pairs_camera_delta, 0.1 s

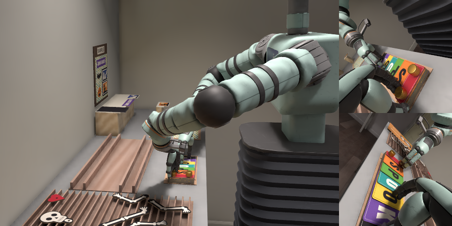R 55 165 1343, -6 98 19, -48 14 -87, 61, tips 13 3 105, 20 76 106, 6 78 106. L 8 189 1178, -3 97 24, -35 22 -91, 28, tips 12 -19 104, 19 -60 105, 5 -59 105. Base. Camera 505, 2 -97 -25

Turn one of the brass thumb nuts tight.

R: position x=+1 y=+9 z=+3 rotation rx=+0.4 ry=+0.1 rz=-0.4 grip=-2 thumb thumb_x=+1 thumb_y=+2 thumb_z=+0 index index_x=+0 index_y=-1 index_z=+0 middle middle_x=+0 middle_y=-1 middle_z=+1 | L: position x=+0 y=+1 z=-1 rotation rx=+0.9 ry=-17.1 rz=-3.9 thumb thumb_x=+0 thumb_y=+0 thumb_z=+0 index index_x=+1 index_y=+1 index_z=+1 middle middle_x=+0 middle_y=-1 middle_z=+0 | base forward=+0 left=+0 turn_left=+0.0
